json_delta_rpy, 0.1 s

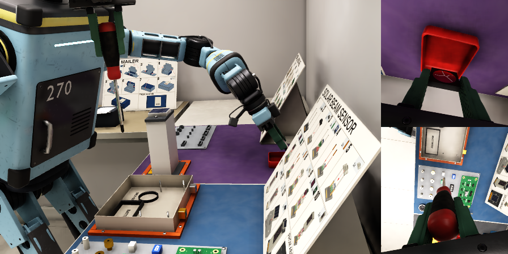R 391 -222 396, 2 -3 -100, 86 51 0, 29. L 626 243 67, 51 10 -86, -17 99 1, 43. Base. Camera 767 -792 428, -37 89 -28, 93 36 -9

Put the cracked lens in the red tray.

{"right": {"grip": 0.00}, "left": {"position": {"x": 3.5, "y": -1.2, "z": -5.3}, "rotation": {"roll": -0.1, "pitch": 0.5, "yaw": -0.5}, "grip": 0.35}}
